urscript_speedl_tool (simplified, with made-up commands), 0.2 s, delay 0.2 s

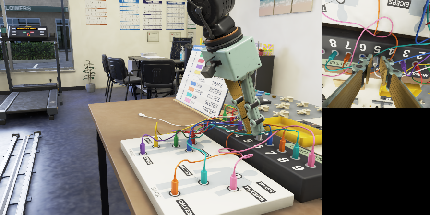R 249 231 702, 40 90 14, -34 1 94, 21. Base. Camera 1117, 0 25 97, 100 0 0

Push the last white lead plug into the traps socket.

speedl(in_tool([0.023, 0.077, -0.181, -0.03, 0.01, 0.03]), a=5)
rq_move(225)
set_base([0.000, 0.000, 0.00])
